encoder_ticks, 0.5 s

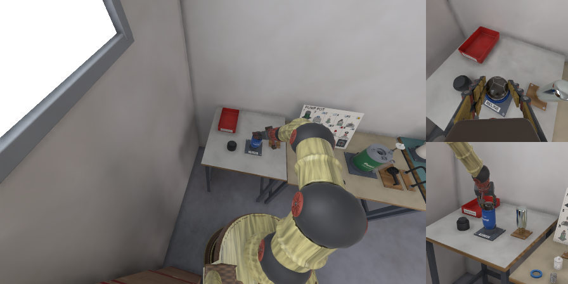R joints 19 20 75 49 83 22 -112, 736 -134 966, 58 19 -79, 30 -95 0, 55. Torso joints 424. Camera 51 189 1903, 55 0 -83, 0 -100 0
2263,2281,2902,2608,2988,2294,771,55,424

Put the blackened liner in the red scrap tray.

2264,2208,2849,2705,2920,2300,845,43,424
